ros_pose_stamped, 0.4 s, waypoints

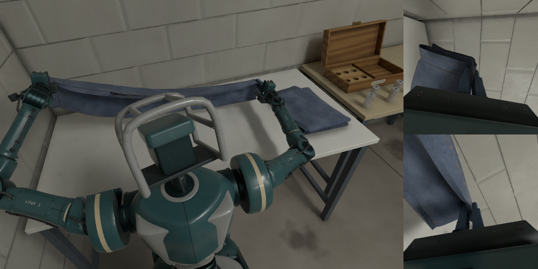R 697 -519 968, 100 8 4, -2 -26 96, 8. L 620 419 1216, 98 11 -17, 19 -22 96, 7. Base. Camera -372 0 1673, 73 -13 -67, -24 -97 -7
right_pose: {position: {x: 0.6965, y: -0.5188, z: 0.9683}, orientation: {x: 0.532, y: 0.441, z: 0.590, w: 0.418}}
right_gripper: {position: 0.0077}
left_pose: {position: {x: 0.6196, y: 0.4186, z: 1.2165}, orientation: {x: 0.575, y: 0.503, z: 0.530, w: 0.367}}
left_gripper: {position: 0.0073}
base: {forward: 0.0000, left: 0.0000, turn_left: 0.000}

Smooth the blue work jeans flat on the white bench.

right_pose: {position: {x: 0.6959, y: -0.5192, z: 0.9691}, orientation: {x: 0.532, y: 0.441, z: 0.590, w: 0.418}}
right_gripper: {position: 0.0060}
left_pose: {position: {x: 0.6191, y: 0.4180, z: 1.2171}, orientation: {x: 0.575, y: 0.503, z: 0.530, w: 0.367}}
left_gripper: {position: 0.0056}
base: {forward: -0.0004, left: 0.0000, turn_left: 0.000}
